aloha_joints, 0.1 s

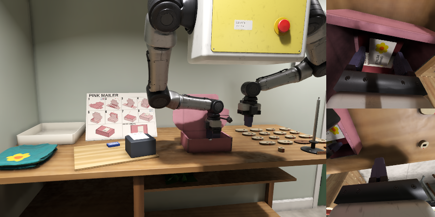R joints 59 54 -105 126 50 -72 81, 312 -225 141, 0 0 -100, 1 -100 0, 0. L joints 42 4 -85 78 42 -82 -13, 390 -75 48, 0 0 -100, -100 -2 0, 71. Torso joints 492. Base. Camera -618 324 366, 98 -13 -15, -13 -99 1
[0.729, 0.066, -1.485, 1.363, 0.740, -1.427, -0.233, 0.75, 1.029, 0.944, -1.826, 2.206, 0.868, -1.248, 1.413, 0.00, 0.492, 0.000, 0.000, 0.000]

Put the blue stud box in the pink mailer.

[0.764, 0.104, -1.454, 1.498, 0.771, -1.528, -0.191, 0.75, 1.029, 0.943, -1.827, 2.207, 0.867, -1.249, 1.414, 0.00, 0.492, 0.000, 0.000, 0.000]
